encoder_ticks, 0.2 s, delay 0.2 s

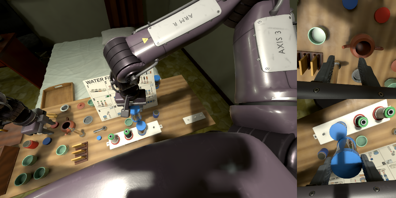R joints 120 19 -107 122 -69 20 -153, 350 -26 1056, 0 -1 -100, 25 97 -1, 53. L joints 109 70 -128 96 -70 4 25, 446 422 930, 0 0 -100, 100 0 0, 44. Torso joints 785. Base. Camera 122 -19 1482, 51 -17 -84, -31 -95 0
3415,2262,825,3435,1263,2277,310,53,3290,2843,595,3139,1254,2097,2330,44,785,0,0,2048

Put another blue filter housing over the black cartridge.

3399,2102,839,3397,1317,2262,128,48,3290,2841,595,3140,1254,2097,2332,44,785,0,0,2048
